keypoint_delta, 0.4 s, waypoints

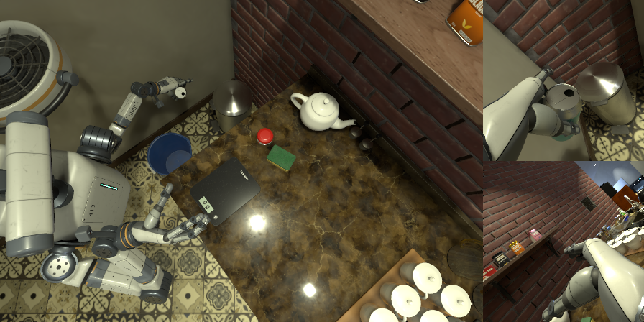R -135 556 49, 63 -8 78, 73 -30 -62, 96, tips 15 -12 123, 21 106 124, 4 106 125, -13 107 122, -28 104 102. L -329 1096 645, 17 98 11, -72 20 -66, 82, tips 20 -21 128, 27 -143 97, 1 -94 128, -17 -87 125, -29 -104 102. Camera 1697, -1 97 26, 100 1 0

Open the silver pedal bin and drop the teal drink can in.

R500584500 L500584500511497510490502491t497488499i500500500m501507500r501506500l501500500
